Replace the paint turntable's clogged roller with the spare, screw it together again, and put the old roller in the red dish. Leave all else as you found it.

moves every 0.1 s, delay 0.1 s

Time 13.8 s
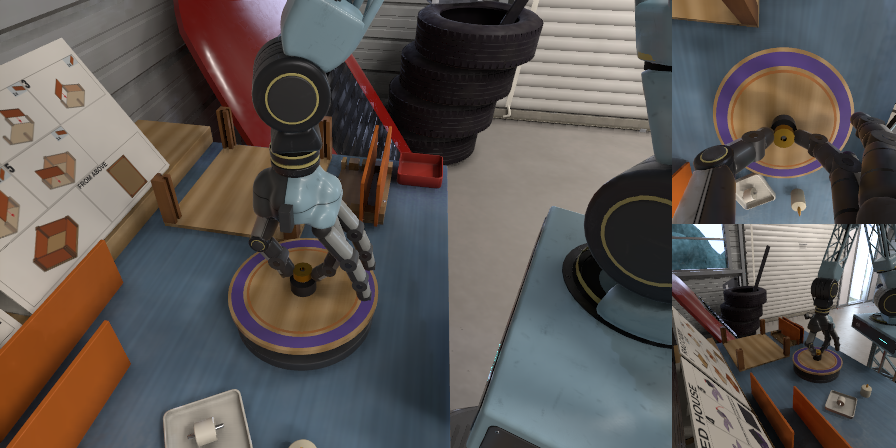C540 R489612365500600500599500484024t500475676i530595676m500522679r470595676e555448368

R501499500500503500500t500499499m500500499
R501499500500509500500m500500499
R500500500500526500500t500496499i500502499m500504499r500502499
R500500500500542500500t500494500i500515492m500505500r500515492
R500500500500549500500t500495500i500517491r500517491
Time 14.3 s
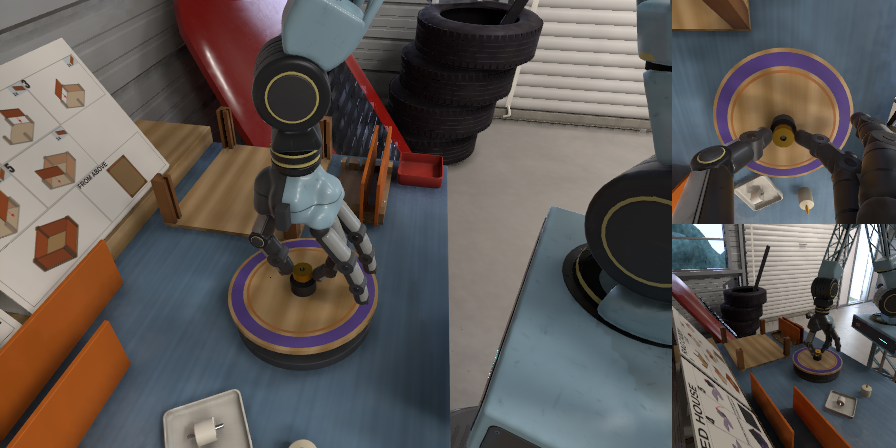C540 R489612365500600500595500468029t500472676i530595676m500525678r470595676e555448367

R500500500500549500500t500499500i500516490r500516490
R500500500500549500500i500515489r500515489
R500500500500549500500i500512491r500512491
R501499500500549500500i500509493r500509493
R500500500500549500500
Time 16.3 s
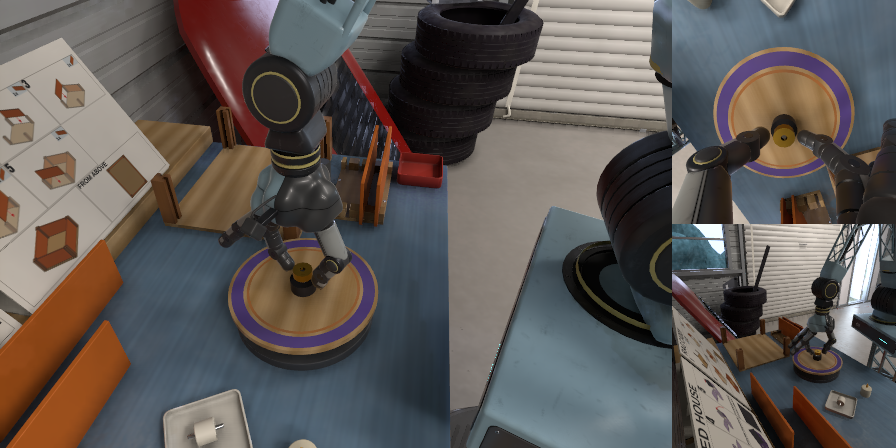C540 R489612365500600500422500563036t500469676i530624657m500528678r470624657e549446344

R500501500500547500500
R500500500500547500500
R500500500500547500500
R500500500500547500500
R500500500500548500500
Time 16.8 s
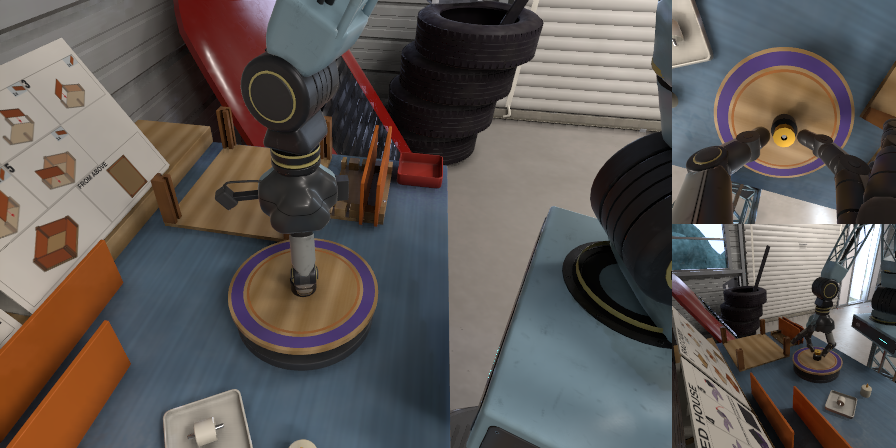C540 R489612365500600500496500600036t500469676i530624657m500528678r470624657e547446339

R500500500500549500500
R501500500500549500500
R500500500500549500500
R500500500500549500500
R500500500500548500500
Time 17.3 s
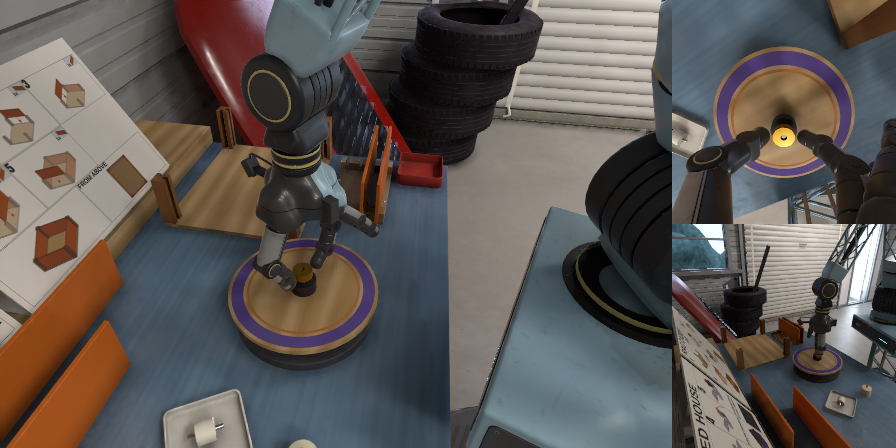C540 R489612365500600500575500567036t500469676i530624657m500528678r470624657e546446334

R500500500500548499500
R500500500500549499500
R500500500500550500500
R500500500501548500500
R501500500500532500500
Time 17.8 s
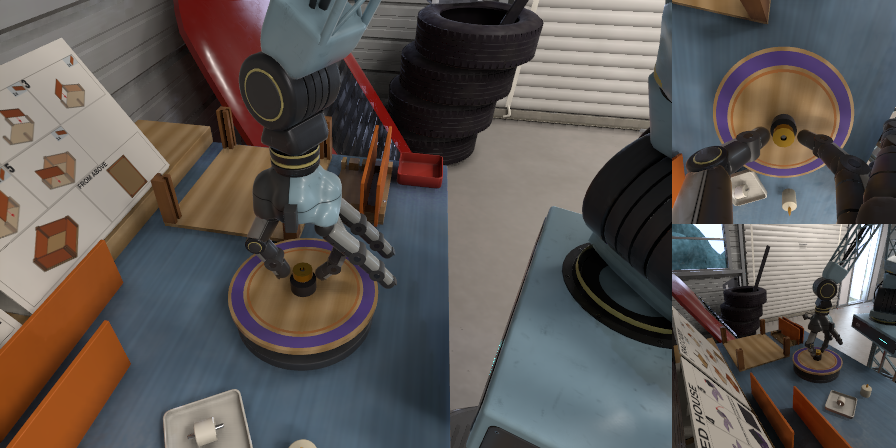C540 R489612364500600500599500484036t500469676i530624657m500528678r470624657e543447327

R500500500500513500500
hold
hold
Rt500501500m500499500
Rt500505500m500495500
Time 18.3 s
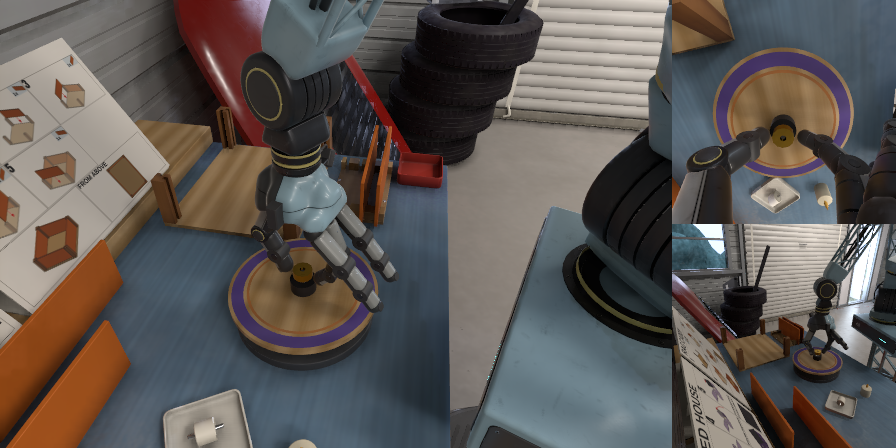C540 R489612364500600500590500456036t500469676i530624657m500528678r470624657e542448325

hold
Rt500505500m500495500
Rt500500501m500495500
Rt500501500m500499500
Rt500504499i500499501m500495498r500499501
Rt500508497i500494505m500490496r500494505
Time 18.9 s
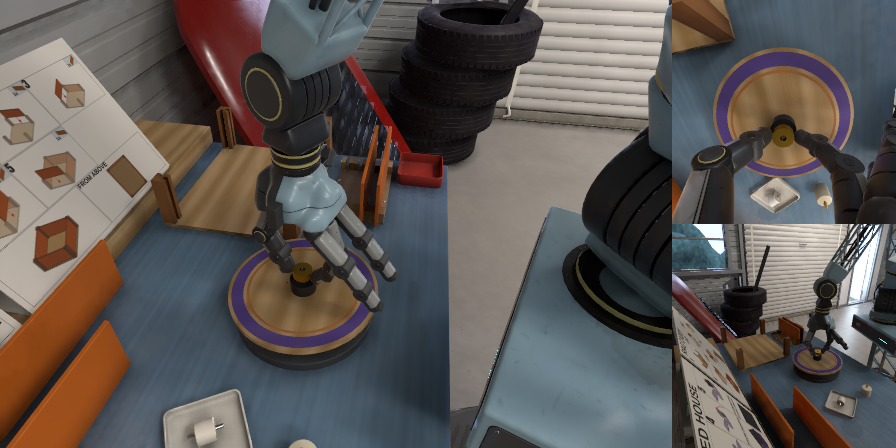C540 R489612364500600500590500457028t500472676i530624657m500523678r470624657e542448325

R500500500500498500500t500510497i500493506m500487496r500493506
R500500500500482500500t500509497i500492506m500488496r500492506
R500500500500462500500i500492506m500487496r500492506
R500500500500451500500i500492506r500492506
R500499500500449500500i500492505r500492505
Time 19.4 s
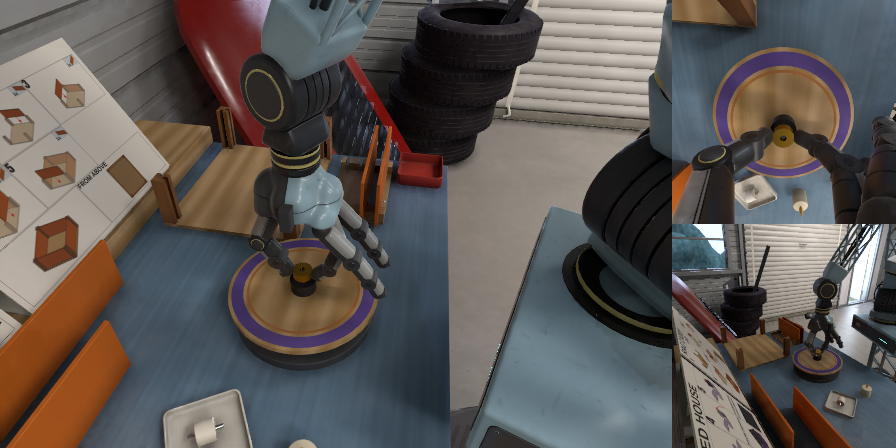C540 R489612365500600500600500491025t500474676i530614666m500522678r470614666e543447327

R500499500500450500500i500492505r500492505
R500499500500451500500i500492505r500492505
R500500500500451500500i500492505r500492505
R500500499500451500500
R500499499500451500500
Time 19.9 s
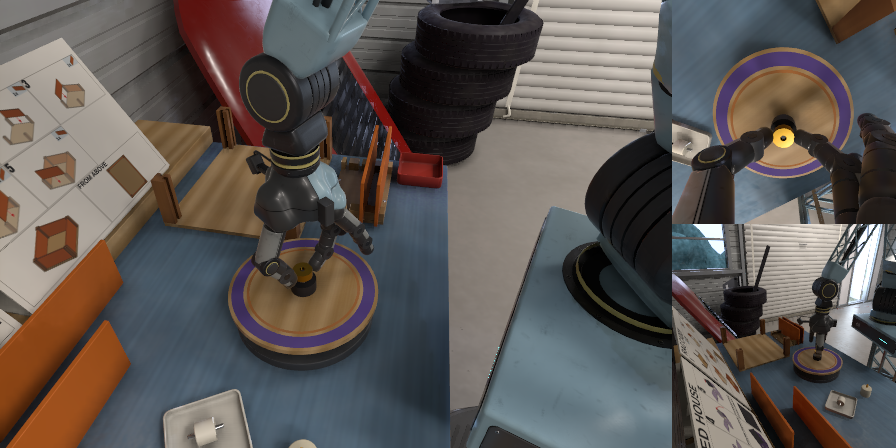C540 R489612365500600501569499572025t500474676i530601674m500522678r470601674e545446334

R501499500500451500500
R501499500499452500500
R501499500499453500500
R500500500500453500500
R500500499500453501500
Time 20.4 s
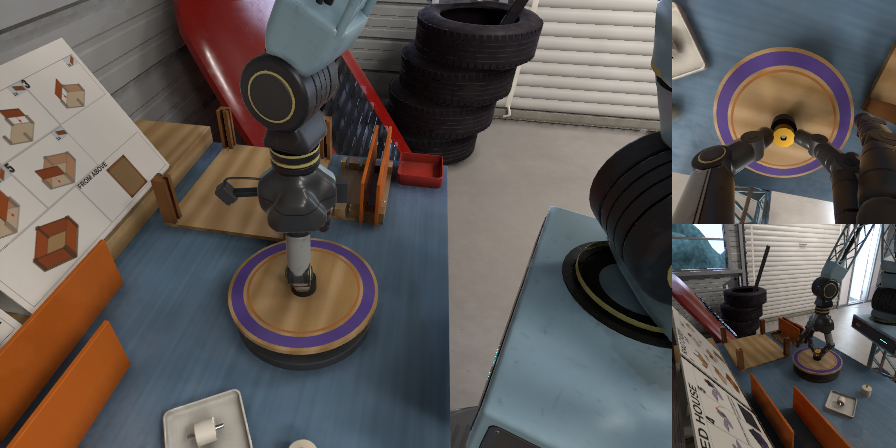C540 R489612365500600500490500599025t500474675i530600675m500522678r470600675e547446339

R501499500500453500500
R501499500499453500500
R500500499499452500500
R500500500500452500500
R501499500500453500500
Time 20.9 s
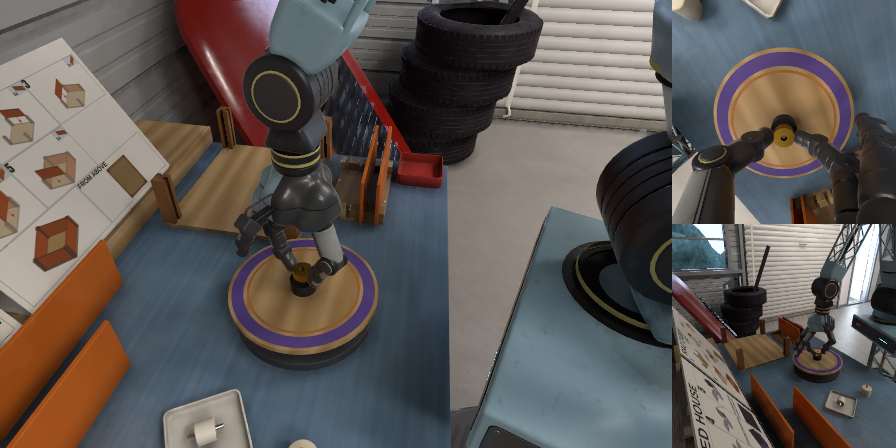C540 R489612365500600500418500557025t500475675i530599675m500523678r470599675e549445344

R501499500500453500500
R501500500500453500500
R501500499500453500500
R501499499500453499500
R501499500500453499500
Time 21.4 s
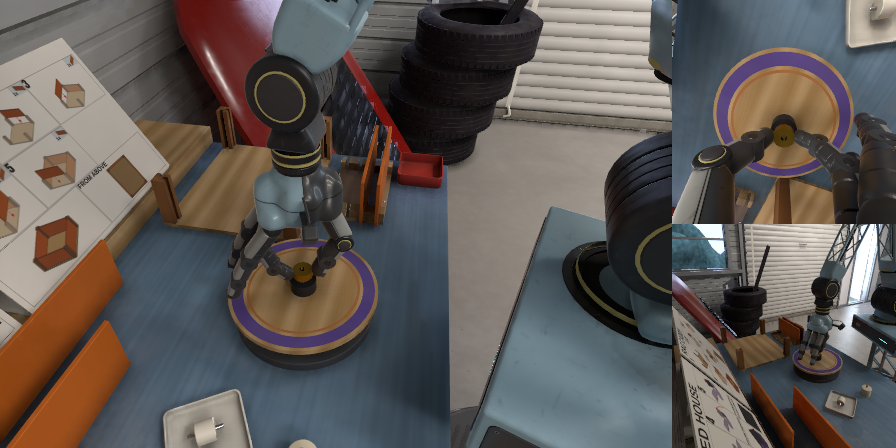C540 R489612365499600500403499476025t500475675i530599675m500523678r470599675e551445349

R501500500500453500500
R501500500500453500500
R501499500500452500500
R501499500500452500500
R501499500500452500500
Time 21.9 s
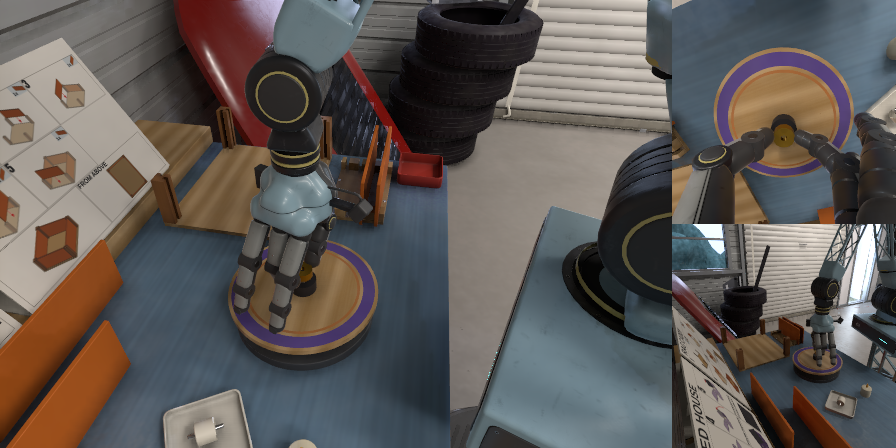C540 R489612365500600500455500411025t500475675i530599675m500523678r470599675e552446354

R501500500500452500500
R501500500500451500500
R501499500500451500500
R501499500500451500500
R500500500500451500500e502501509
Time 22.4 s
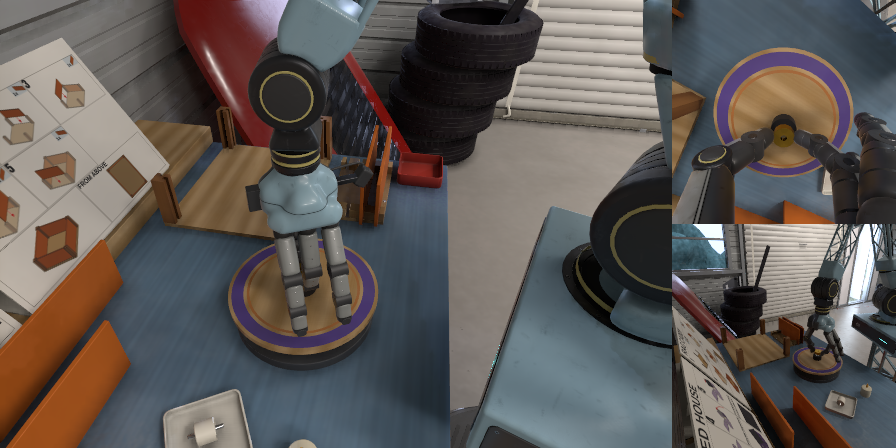C540 R489612364500600500539500408024t500475675i530599675m500522678r470599675e554446359

R500500500501450500500
R500499500501450500500
R501499501500449500500
R500500501500460500500
R500500500500479500500
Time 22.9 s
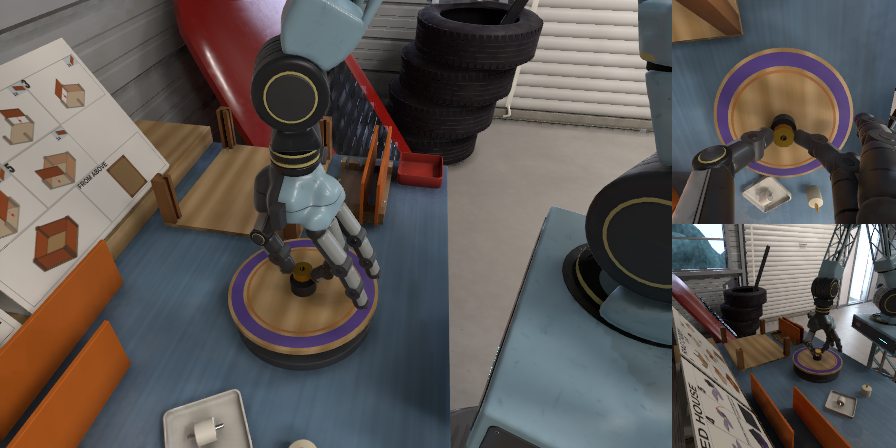C540 R489612365500600500596500474024t500474675i530599675m500522678r470599675e555447366

R500499500
hold
hold
Rt500504499m500493498
R500500500500499500500t500499500m500499500e502501505
Rm500501500
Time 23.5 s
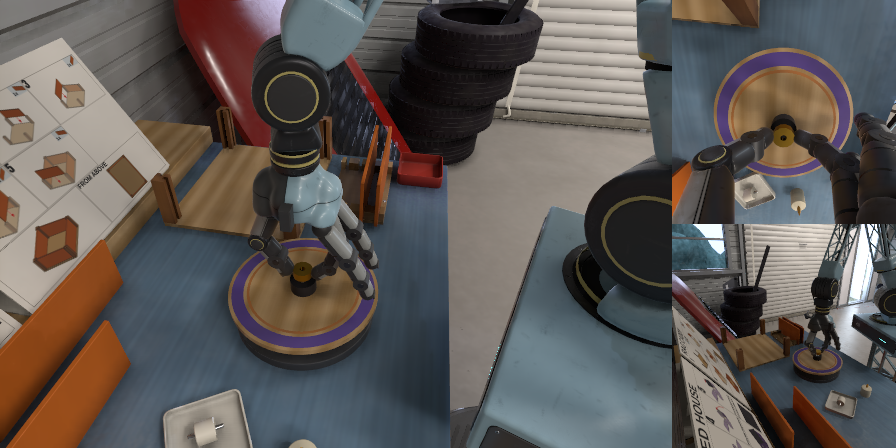C540 R489612364500600500599500483025t500474676i530599675m500522678r470599675e555448367

hold
R500500500500503500500t500499500m500501500
R500500500500510500500m500501500
R500500500500526500500t500496500m500504500
R500499500500542500500t500496500
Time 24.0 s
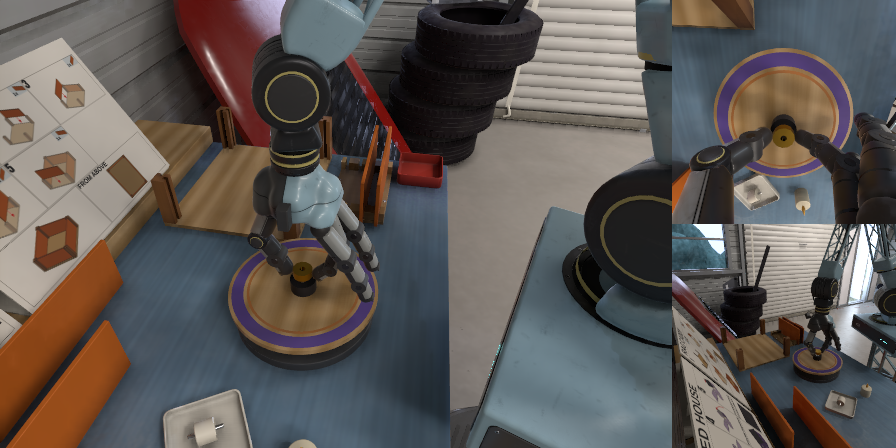C540 R489612365500600500597500475029t500472676i530599675m500525679r470599675e556448368

R500499500500549500500t500497500i500505497r500505497
R500500500500550500500t500499500i500514491r500514491
R500500500500549500500i500515490r500515490
R500500500500549500500i500515489r500515489
R501500500500549500500i500512491r500513490
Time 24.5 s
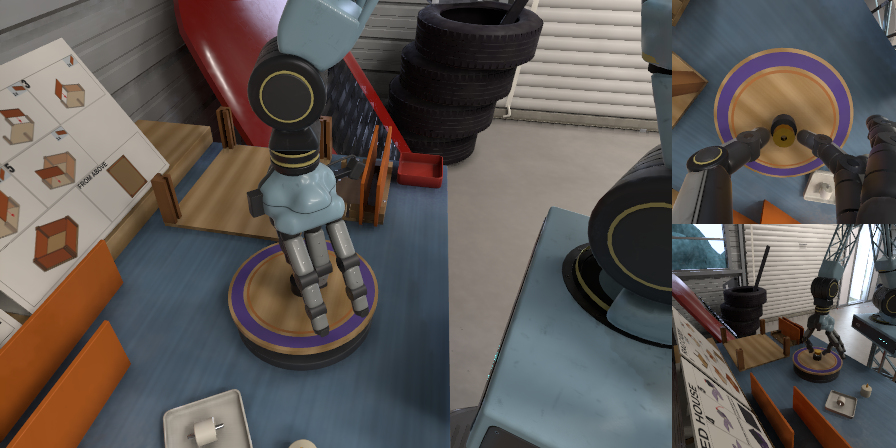C540 R489612364500600500543500410036t500469676i530613666m500528679r470613666e554447361

R501500500500549500500i500509493
R500500500500548500500r500505496
R500500500500548500500i500503498r500502498
R500500500500549500500
R500499500500549500500r500501499
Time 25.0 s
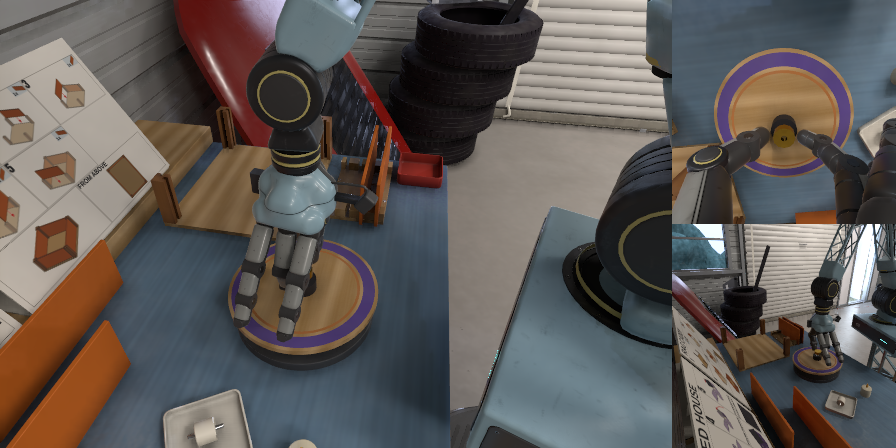C540 R489612365500600500457500410036t500469676i530625657m500528679r470624658e552446355

R500499500500547500500i500501499
R500500500500546500500
R500500500500547500500
R500500500500547500500
R500500500500547500500
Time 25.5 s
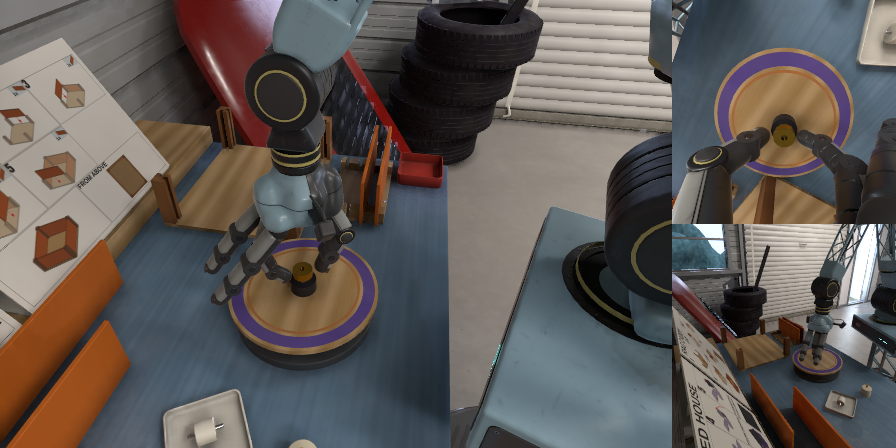C540 R489612365500600500404500474036t500469676i530623658m500528679r470624657e551445350

R500500500500546500500
R500500500500546500500
R501500500500547500500
R500500500500547500500
R500500499500547500500
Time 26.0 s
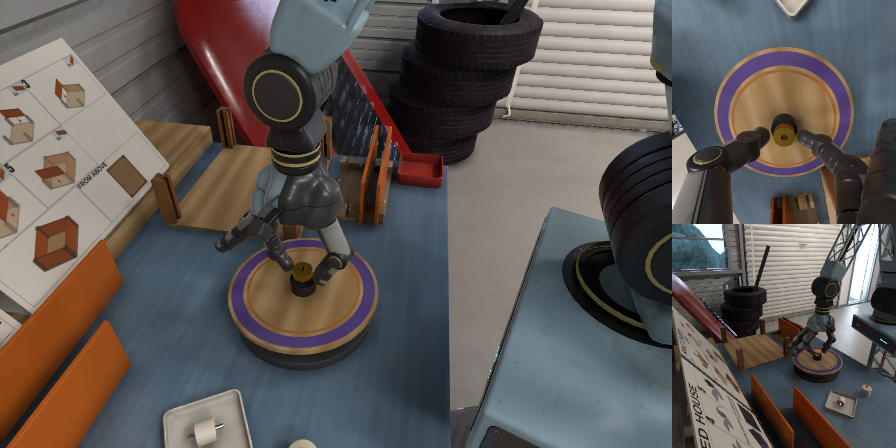C540 R489612365500600500416500555036t500469676i530623658m500528679r470624657e550445346

R500500499500546500500
R500500500500546500500
R500500500500547500500
R500500500500547500500
R500500500500547500500
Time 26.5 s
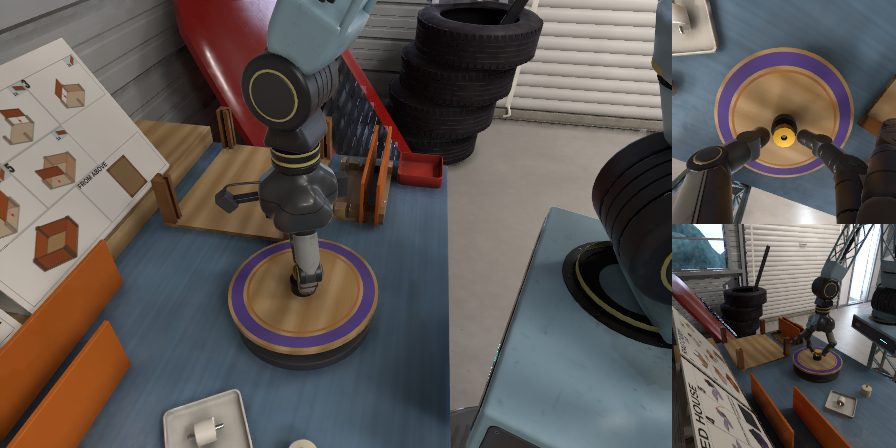C540 R489612365500600500486500599036t500469676i530623658m500528679r470624657e548446341

R500500500500546500500
R500500500500547500500
R500500500500548500500
R500500500500549500500
R500500500500549500500
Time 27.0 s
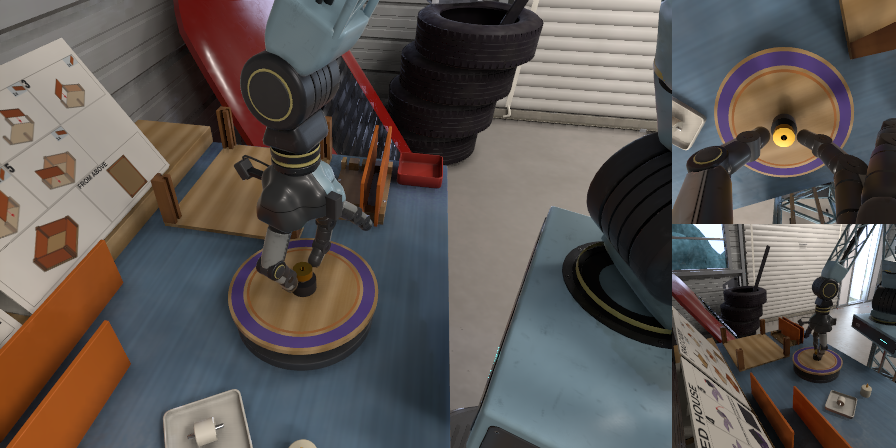C540 R489612365500600500566500576036t500469676i530623658m500528679r470624657e547446336

R500500500500549500500
R501500500500548500500
R501500500500548499500
R500500500500550499500e493503482
R499500500500550500500
